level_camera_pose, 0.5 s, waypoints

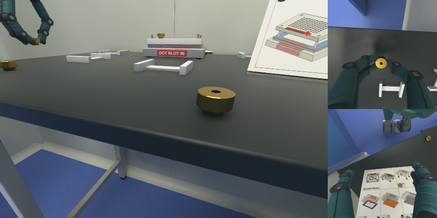R 289 -206 -15, 0 100 0, -77 0 64, 126, tips 0 -75 146, 12 74 147, -12 74 147. L -337 -5 430, -1 100 0, 34 0 94, 16, tips 0 16 145, 12 -17 146, -12 -16 146. Base. Head 40 25. Camera 51, 0 42 91, 100 0 0
R572449246500600500423500564126t500500500i500500500m500500500 L416499357499600500534500594016t500500500i500500500m500500500 B500500500 E500500

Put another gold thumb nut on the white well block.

L448491360499600500478500598000t500491497i500509497m500506498 E497498
